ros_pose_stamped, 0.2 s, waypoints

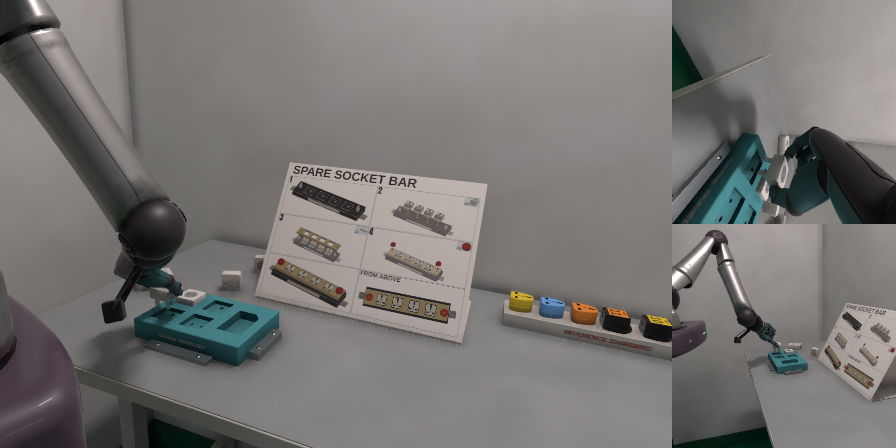R 417 285 87, 68 21 -71, -30 96 0, 21, tips 15 23 124, 15 72 125, 6 45 63, -10 43 56, -22 42 51. Base. Camera 45 -360 412, 76 59 -28, 62 -78 5
pose: {position: {x: 0.4170, y: 0.2851, z: 0.0871}, orientation: {x: -0.138, y: 0.913, z: 0.058, w: 0.379}}
gripper: {position: 0.0206}
thumb: {thumb_x: 0.0153, thumb_y: 0.0227, thumb_z: 0.1241}
index: {index_x: 0.0148, index_y: 0.0716, index_z: 0.1253}
middle: {middle_x: 0.0064, middle_y: 0.0449, middle_z: 0.0628}
ring: {ring_x: -0.0100, ring_y: 0.0429, ring_z: 0.0560}
little: {little_x: -0.0219, little_y: 0.0416, little_z: 0.0509}
base: {forward: 0.0000, left: 0.0000, turn_left: 0.000}

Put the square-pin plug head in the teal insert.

pose: {position: {x: 0.4175, y: 0.2848, z: 0.0857}, orientation: {x: -0.138, y: 0.913, z: 0.058, w: 0.379}}
gripper: {position: 0.0055}
thumb: {thumb_x: 0.0170, thumb_y: 0.0444, thumb_z: 0.1182}
index: {index_x: 0.0175, index_y: 0.0503, index_z: 0.1194}
middle: {middle_x: 0.0064, middle_y: 0.0441, middle_z: 0.0634}
ring: {ring_x: -0.0103, ring_y: 0.0424, ring_z: 0.0563}
little: {little_x: -0.0215, little_y: 0.0415, little_z: 0.0509}
